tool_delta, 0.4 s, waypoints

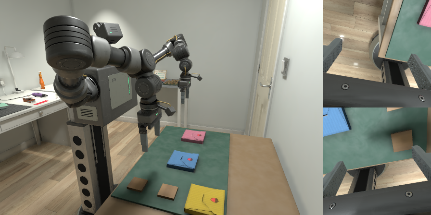R -42 347 652, 1 100 4, -34 4 -94, 110. L 142 340 1175, 0 100 0, -34 0 -94, 110. Base. Camera 521, 0 32 95, 100 1 0

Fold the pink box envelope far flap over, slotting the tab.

R497522494496500500500 L500500500500500500500 B500500500
